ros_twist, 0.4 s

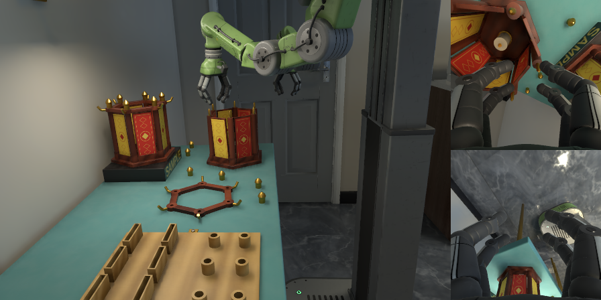R 152 -616 191, 0 0 -100, -90 43 0, 51, tips 18 -33 147, 18 33 147, -18 32 146, -18 -32 146. L 443 -199 244, 6 -9 -99, 84 54 0, 35, tips 18 26 147, 18 -25 147, -18 -25 147, -18 25 147. Base. Camera 264 1043 455, 12 -94 -31, -99 -10 -6

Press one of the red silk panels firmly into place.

right_twist: {linear: {x: 0.000, y: 0.000, z: 0.000}, angular: {x: 0.00, y: 0.00, z: 0.00}}
right_gripper: {position: 0.051}
right_thumb: {thumb_x: 0.000, thumb_y: 0.000, thumb_z: 0.000}
right_index: {index_x: 0.000, index_y: 0.000, index_z: 0.000}
right_middle: {middle_x: 0.000, middle_y: 0.000, middle_z: 0.000}
right_ring: {ring_x: 0.000, ring_y: 0.000, ring_z: 0.000}
left_twist: {linear: {x: 0.040, y: -0.079, z: -0.040}, angular: {x: 0.22, y: 0.07, z: -1.14}}
left_gripper: {position: 0.036}
left_thumb: {thumb_x: 0.000, thumb_y: 0.000, thumb_z: 0.000}
left_index: {index_x: 0.000, index_y: 0.000, index_z: 0.000}
left_middle: {middle_x: 0.000, middle_y: 0.000, middle_z: 0.000}
left_ring: {ring_x: 0.000, ring_y: 0.000, ring_z: 0.000}
cmd_vel: {linear: {x: 0.000, y: 0.000}, angular: {z: 0.000}}
